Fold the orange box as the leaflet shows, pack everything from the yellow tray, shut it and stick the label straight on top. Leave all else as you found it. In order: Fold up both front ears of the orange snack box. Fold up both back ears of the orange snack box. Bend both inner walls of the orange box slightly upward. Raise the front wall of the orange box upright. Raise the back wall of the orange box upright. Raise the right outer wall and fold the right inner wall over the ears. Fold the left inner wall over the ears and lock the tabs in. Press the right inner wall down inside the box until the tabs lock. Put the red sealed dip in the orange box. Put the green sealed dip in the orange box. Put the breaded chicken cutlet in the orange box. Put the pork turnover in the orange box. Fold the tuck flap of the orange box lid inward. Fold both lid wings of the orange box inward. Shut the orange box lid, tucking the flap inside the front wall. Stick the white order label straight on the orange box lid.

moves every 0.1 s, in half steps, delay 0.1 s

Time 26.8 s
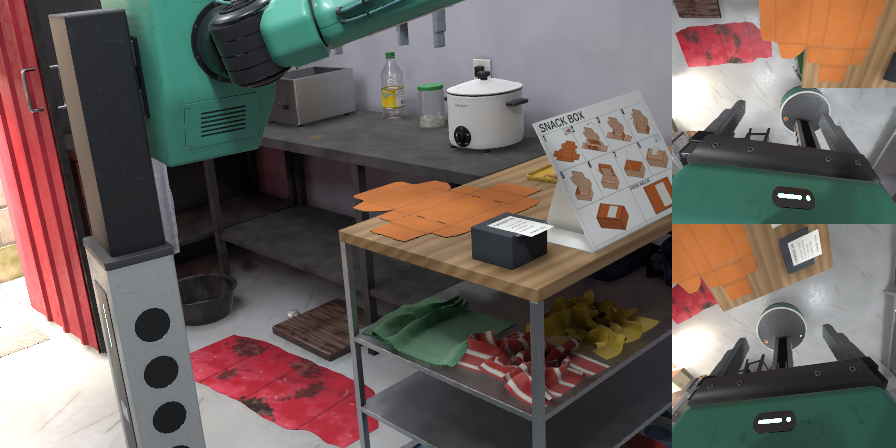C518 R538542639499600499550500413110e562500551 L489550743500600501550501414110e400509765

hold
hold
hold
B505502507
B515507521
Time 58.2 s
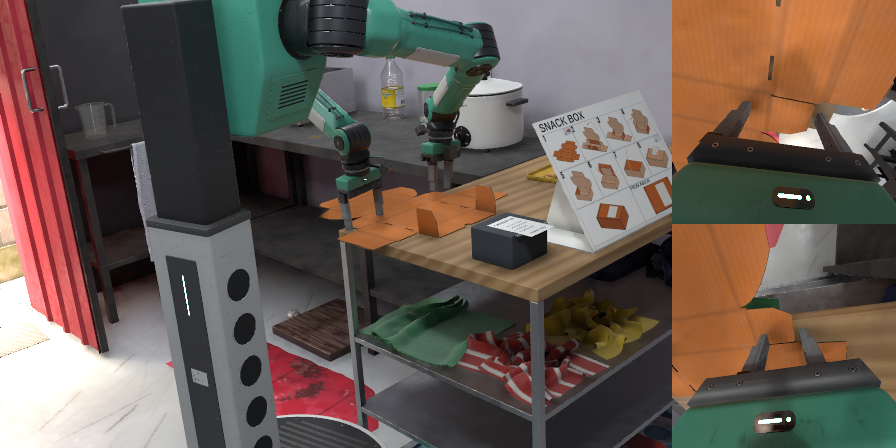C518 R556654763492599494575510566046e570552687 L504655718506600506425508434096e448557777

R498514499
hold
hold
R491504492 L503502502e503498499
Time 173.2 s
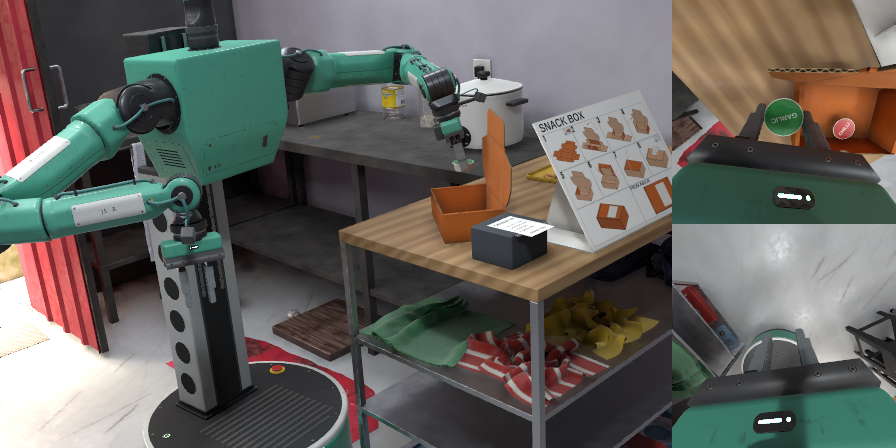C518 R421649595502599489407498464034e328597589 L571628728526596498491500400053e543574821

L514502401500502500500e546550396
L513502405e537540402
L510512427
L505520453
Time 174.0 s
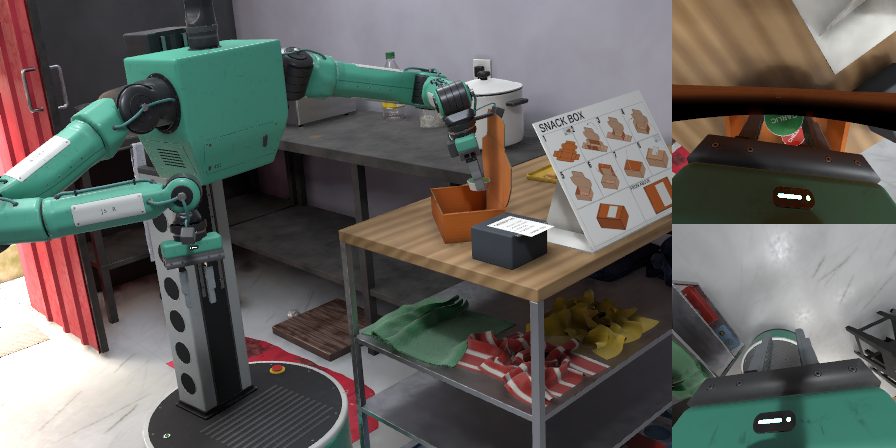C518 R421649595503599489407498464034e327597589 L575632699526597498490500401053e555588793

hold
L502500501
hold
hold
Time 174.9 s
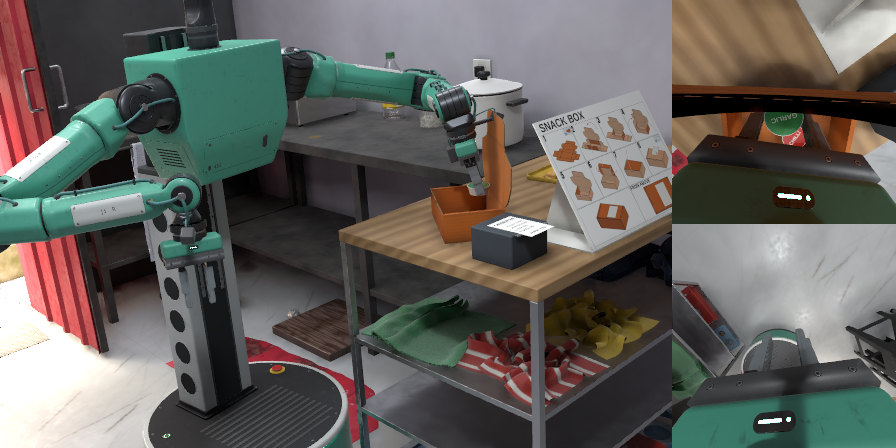C518 R421649595503599489407498464034e327597589 L575636699526596497489500401053e555589793

L499552502
L499548502
L497540501
L497526501
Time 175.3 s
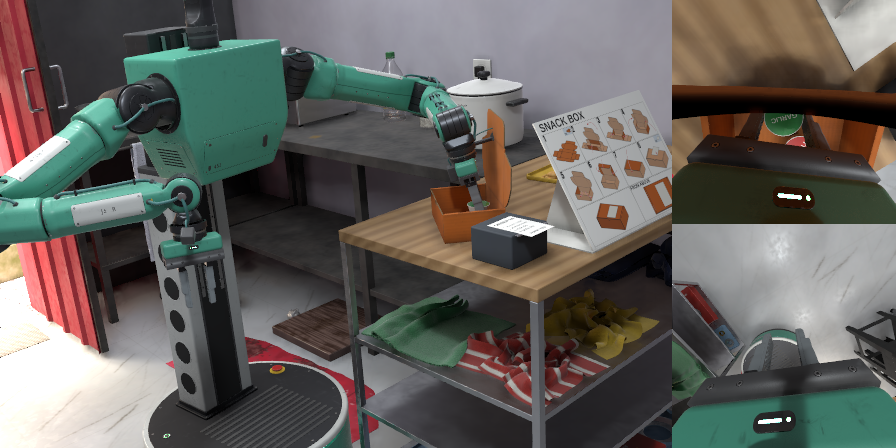C518 R421649595503599489407498464034e327597589 L575648700526597498490500401053e553593794

L499512502
hold
L499498502
hold
L499498502500500500509
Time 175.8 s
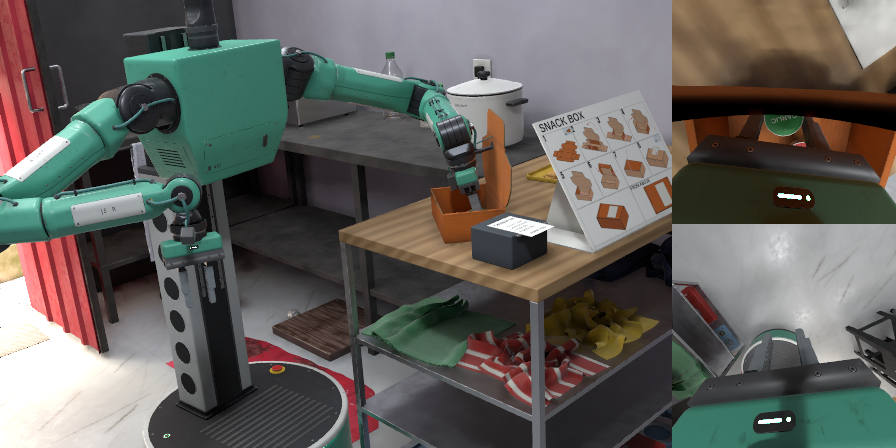C518 R421649595503599489407498464034e327597589 L575652699526596497489500401053e553595793

hold
hold
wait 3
L498494499
L500474500
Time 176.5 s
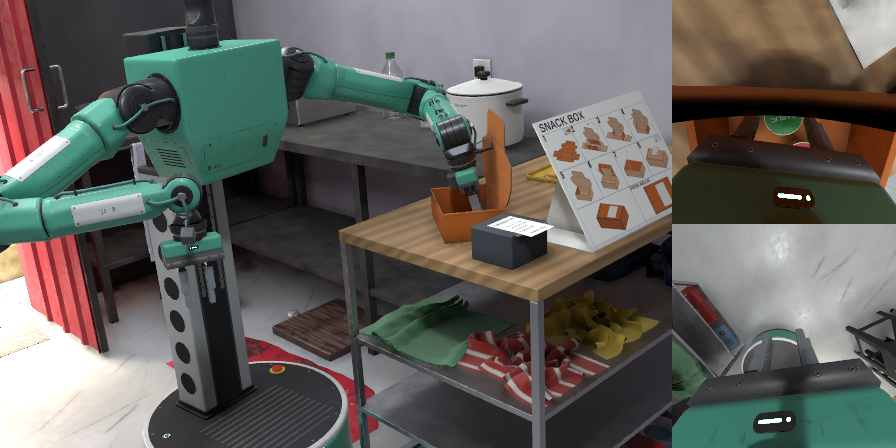C518 R421649595503599489407498464034e327597589 L575652699526597498489500401062e553595793

L499448502e508478498
L498422503e511468502
L497410508
L497426537
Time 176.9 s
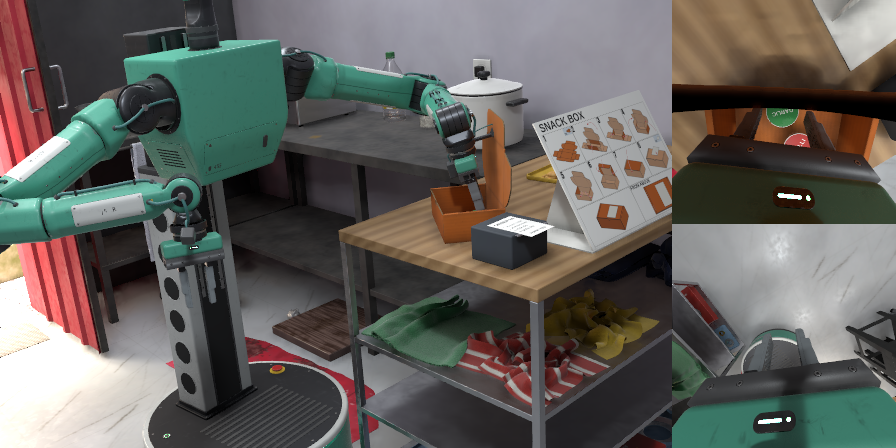C518 R421649595503599489407498464034e327597589 L575639699526596497489500401062e555589794

L495452572
L493476596
L492490605
L495496605
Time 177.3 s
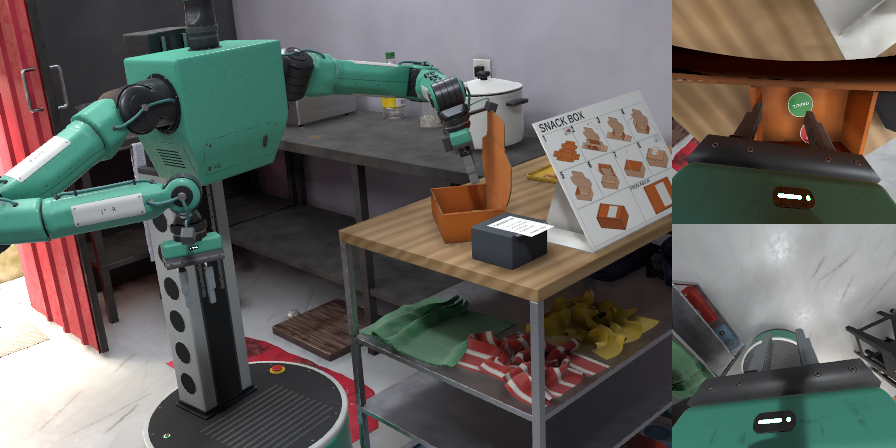C518 R421649595503599489407498464034e327597589 L574630713526596497490500401062e551583806

L497496604
L507498604500500500500
L520498603499502497500
L540498592499504494500
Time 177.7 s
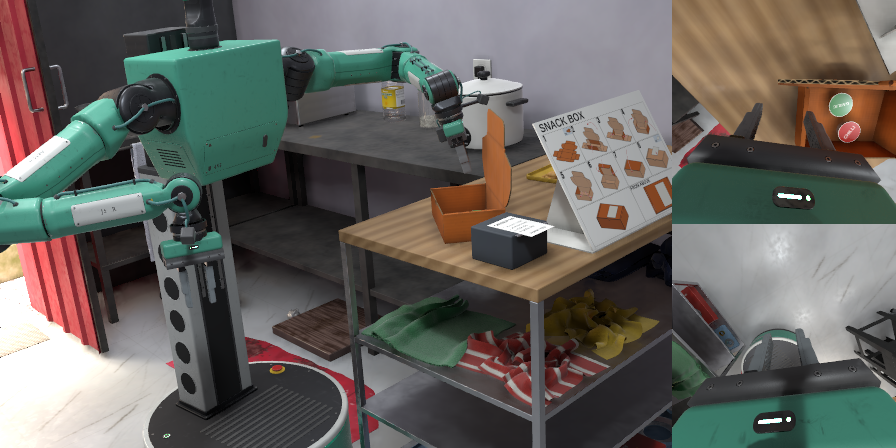C518 R421649595503599489407498464034e327597589 L573630735526596497489500401062e538570827

L559500581497506493500
L578504567498506492500
L589506555500506493500
L594506546499506494500
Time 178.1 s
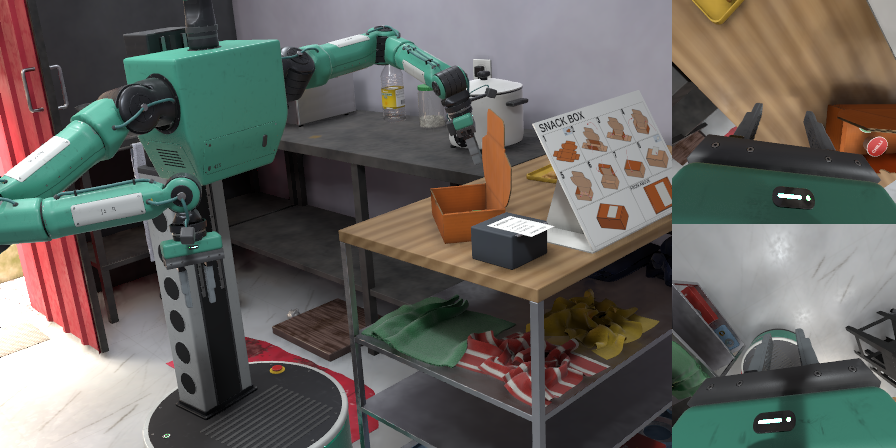C518 R421648595503599489407498464034e327597589 L585630753531595495485499401062e528559837

L596506540499504494500
L597506539499504494500
L596506536499502494500
L598506534499502494500
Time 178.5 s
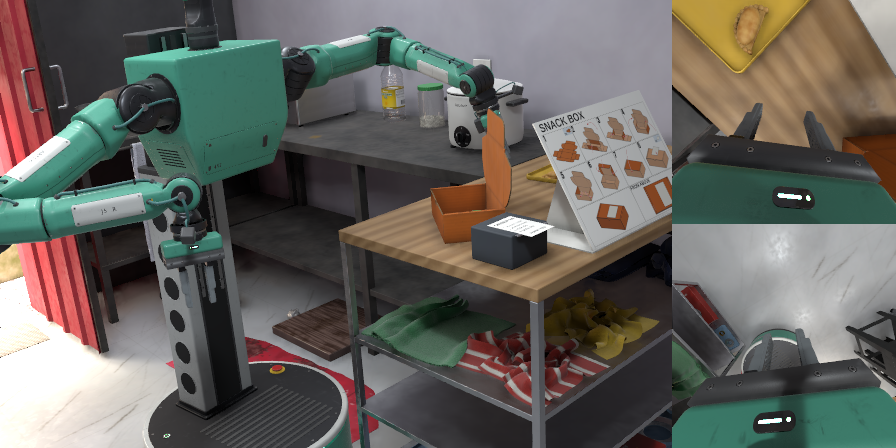C518 R421649595503599489407498464034e327597589 L606632763533594493481499402062e530560836

L598506534501502496500
L599506532501502496500
L599506532501502496500
L599506532499504494500e536534457
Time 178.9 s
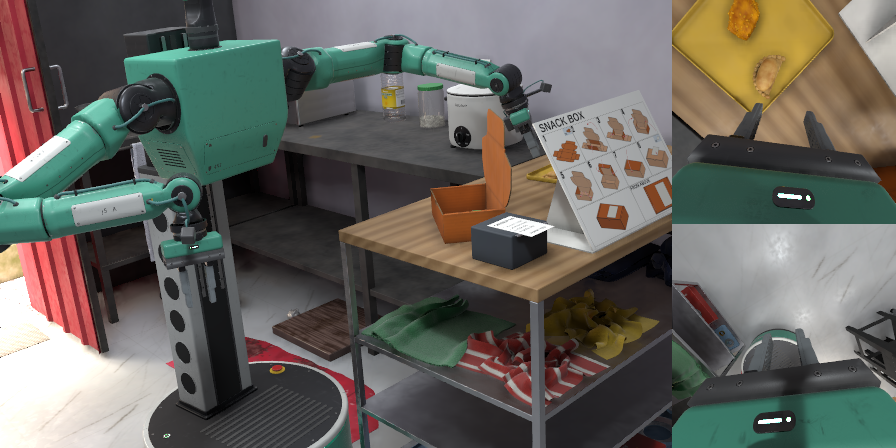C518 R421648595503599489407498464034e327597589 L628634771536593492480500402062e535567831

L599506532499504494500
L599504532499502494500
L594506532501502496500
L586502526501502496500
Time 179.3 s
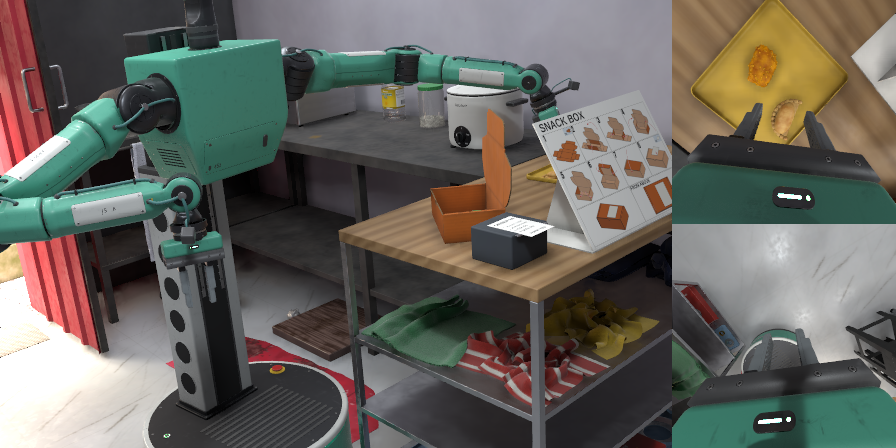C518 R421648595503599489407498464034e327597589 L650636779538592490477499403062e544575820

L572502522501502496500
L552500516
L532500510
L514498504
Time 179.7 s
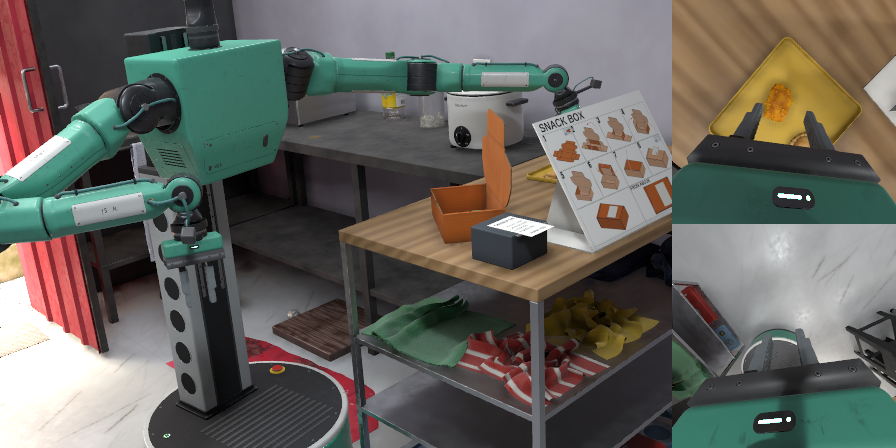C518 R421648595502599489407498464034e327597589 L666638785539591489475499403062e552580805

hold
hold
L498496499501500498500
L498500499501502498503
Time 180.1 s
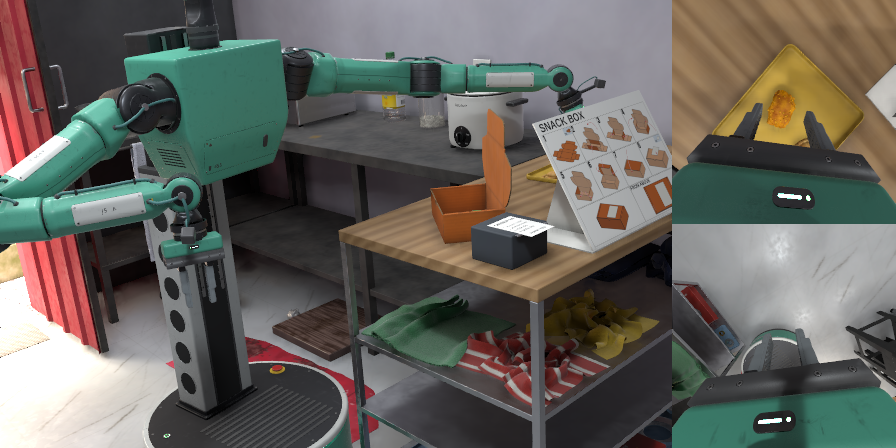C518 R421648595503599489407498464034e327597589 L668638786539591490475500403062e554581801

L501522498499514497500
L504544501498524496500
L504554501499518497500
L500552500
